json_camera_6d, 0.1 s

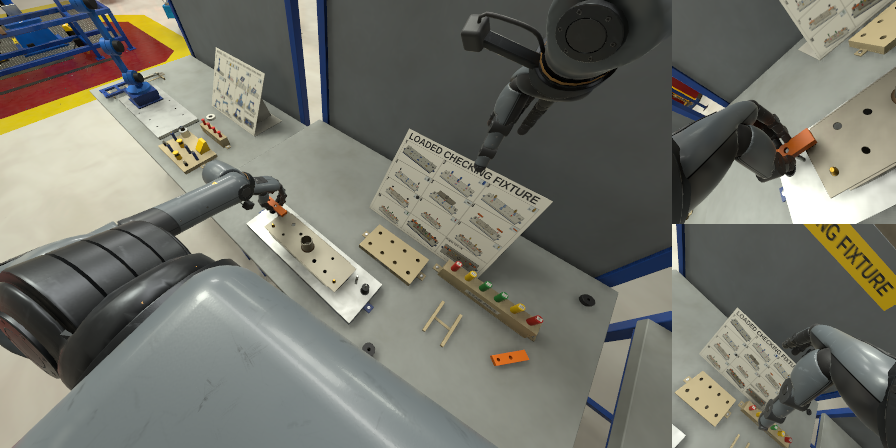R 243 -129 374, 0 55 83, 55 -69 46, 96, tips 17 -13 122, 29 106 123, 6 107 125, -18 107 121. L -203 -64 804, 0 55 83, -69 60 -40, 18, tips 17 -30 123, 25 -64 124, 6 -64 124, -13 -42 56. Base. Camera 728, 0 -55 -83
{"right": {"position": [0.243, -0.129, 0.374], "rotation": [-0.832, -0.463, 0.306, 0.555, -0.694, 0.458], "gripper": 0.096, "thumb": [0.017, -0.013, 0.122], "index": [0.029, 0.106, 0.123], "middle": [0.006, 0.107, 0.125], "ring": [-0.018, 0.107, 0.121]}, "left": {"position": [-0.203, -0.064, 0.804], "rotation": [0.720, 0.579, -0.382, -0.694, 0.601, -0.396], "gripper": 0.018, "thumb": [0.017, -0.030, 0.123], "index": [0.025, -0.064, 0.124], "middle": [0.006, -0.064, 0.124], "ring": [-0.013, -0.042, 0.056]}, "base": [0.000, 0.000, 0.000]}

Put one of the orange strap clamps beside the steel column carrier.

{"right": {"position": [0.243, -0.129, 0.374], "rotation": [-0.832, -0.463, 0.306, 0.555, -0.694, 0.458], "gripper": 0.096, "thumb": [0.017, -0.013, 0.122], "index": [0.029, 0.106, 0.124], "middle": [0.006, 0.107, 0.125], "ring": [-0.018, 0.107, 0.121]}, "left": {"position": [-0.203, -0.062, 0.809], "rotation": [0.719, 0.580, -0.382, -0.694, 0.601, -0.395], "gripper": 0.004, "thumb": [0.020, -0.057, 0.112], "index": [0.024, -0.049, 0.119], "middle": [0.006, -0.050, 0.118], "ring": [-0.013, -0.042, 0.057]}, "base": [0.000, 0.000, 0.000]}
